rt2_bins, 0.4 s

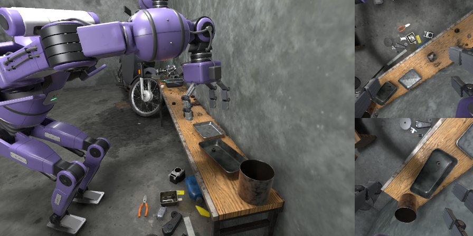R 800 -114 200, 9 -11 -99, 60 80 -3, 128. L 580 197 368, 0 0 -100, 0 100 0, 128. Camera 849 -687 459, -22 88 -43, 97 22 -4

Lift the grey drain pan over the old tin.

0 156 157 72 125 121 95 0 128 128 128 128 128 128 0
